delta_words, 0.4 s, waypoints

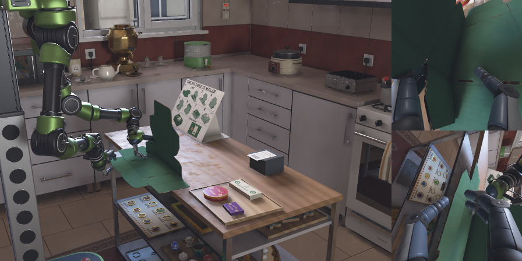R -405 816 1961, 26 47 84, 13 -88 45, 30, tips 0 -24 145, 12 23 146, -12 23 147. L -225 795 2065, 69 43 -58, -72 48 -51, 69, tips 0 43 146, 12 -42 147, -12 -43 147. Base. Camera 1631, 0 32 95, 100 0 0

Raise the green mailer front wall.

R right 36 up 43 away 20 tipnear 1 close 10t500500500i500500500m500499499 L down 8 near 3 tipaway 2 open 10t500512499i500504499m500500500 B500500500
